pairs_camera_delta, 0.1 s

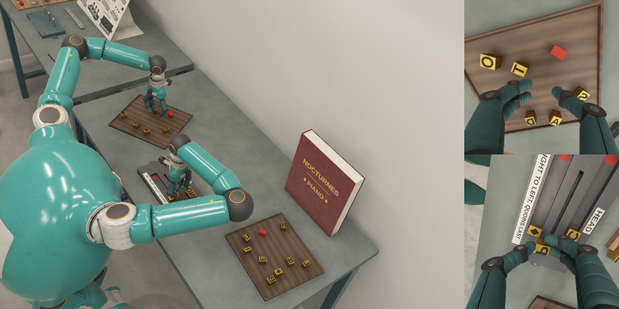R -191 131 1627, -12 69 71, 50 -58 65, 16, tips 0 -18 144, 12 13 145, -12 18 147. L -316 -179 1923, -13 69 71, 75 53 -38, 31, tips 0 25 146, 12 -23 147, -12 -24 147. Base. Camera 1336, 12 -69 -71

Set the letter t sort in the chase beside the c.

R: position x=-30 y=-14 z=+7 rotation rx=-0.4 ry=+2.8 rz=+3.2 grip=-15 thumb thumb_x=+0 thumb_y=+5 thumb_z=-2 index index_x=+0 index_y=+0 index_z=+0 middle middle_x=+0 middle_y=-8 middle_z=-2 | L: position x=-13 y=-26 z=+24 rotation rx=-0.6 ry=+4.1 rz=+3.9 grip=+1 thumb thumb_x=+0 thumb_y=+0 thumb_z=+0 index index_x=+0 index_y=+0 index_z=+0 middle middle_x=+0 middle_y=+0 middle_z=+0 | base forward=+0 left=+0 turn_left=+0.0
